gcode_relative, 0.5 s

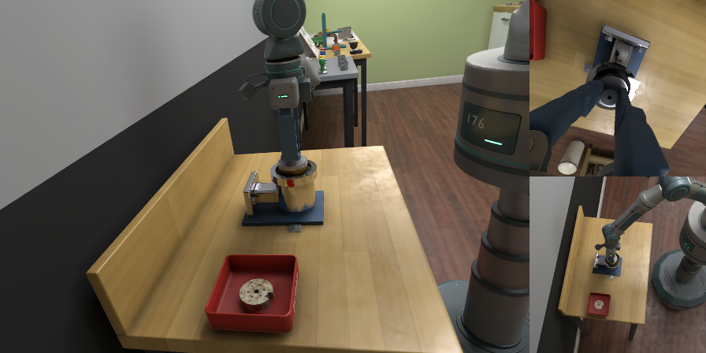R 617 -17 132, 0 -1 -100, -39 -92 1, 25. Base. Camera 798 567 389, -18 -88 -45, -96 26 -14

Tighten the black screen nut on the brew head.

G91 G1 X-6.1 Y5.3 Z-0.7 A0.4 B0.1 C-36.5 S0.5
